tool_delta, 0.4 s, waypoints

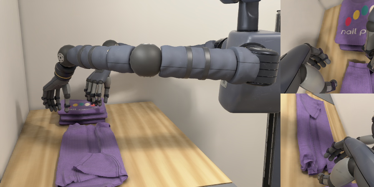R -153 315 1204, -2 100 -5, -38 -5 -92, 38, tips 15 20 124, 21 73 125, 4 74 125, -13 74 122, -27 76 110. L -293 323 1145, 5 100 -3, 72 -6 -69, 40, tips 15 -20 124, 21 -74 125, 4 -74 125, -12 -75 122, -28 -77 109. Base. Camera 1226, 0 23 97, 100 2 0

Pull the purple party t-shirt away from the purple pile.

R501500542493496554501t500500500i500500500m500500500r500500500l500500500 L532488540495503449501t500500500i500501500m500500500r500500500l500500500 B500500500
